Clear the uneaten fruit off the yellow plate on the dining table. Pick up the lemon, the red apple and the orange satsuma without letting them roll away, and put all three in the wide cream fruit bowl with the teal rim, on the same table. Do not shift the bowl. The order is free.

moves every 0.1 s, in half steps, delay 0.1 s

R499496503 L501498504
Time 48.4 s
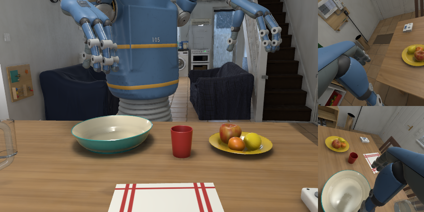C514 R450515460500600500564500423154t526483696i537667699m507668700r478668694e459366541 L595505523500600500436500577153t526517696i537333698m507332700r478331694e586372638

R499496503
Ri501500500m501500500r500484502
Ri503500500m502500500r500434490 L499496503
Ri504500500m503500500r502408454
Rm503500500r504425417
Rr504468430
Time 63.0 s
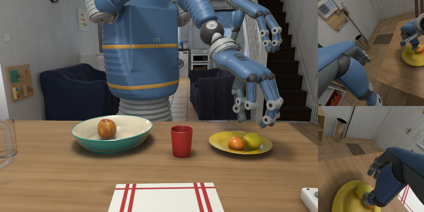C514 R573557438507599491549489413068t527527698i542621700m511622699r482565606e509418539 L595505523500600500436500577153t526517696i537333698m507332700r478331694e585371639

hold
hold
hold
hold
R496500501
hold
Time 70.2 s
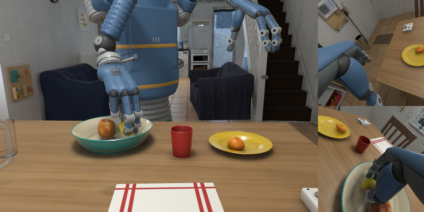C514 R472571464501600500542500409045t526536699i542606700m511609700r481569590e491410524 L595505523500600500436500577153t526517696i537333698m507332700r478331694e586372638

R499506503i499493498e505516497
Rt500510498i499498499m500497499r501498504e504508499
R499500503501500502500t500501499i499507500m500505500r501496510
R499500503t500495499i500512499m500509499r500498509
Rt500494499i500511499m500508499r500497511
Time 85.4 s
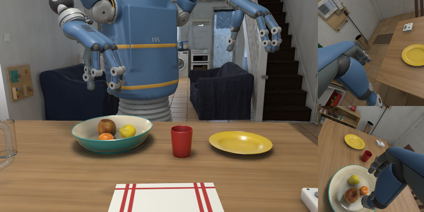C514 R451534464500600500582500443089t526517698i542632700m511632699r481565606e399372527 L595505523500600500436500577153t526517696i537333698m507332700r478331694e586372638

hold
hold
hold
hold
hold
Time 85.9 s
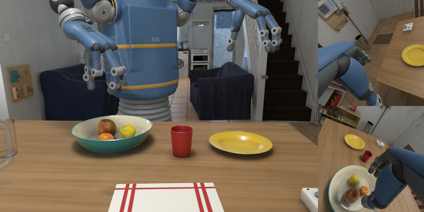C514 R452534464500600500582500443089t526517698i542632700m511632699r481565606e399372526 L595505523500600500436500577153t526517696i537333698m507332700r478331694e586372638

hold
hold
hold
hold
hold
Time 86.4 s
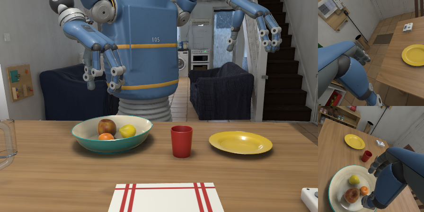C514 R452534464500600500582500443089t526517698i542632700m511632699r481565606e399372526 L595505523500600500436500577153t526517696i537333698m507332700r478331694e586372638

done
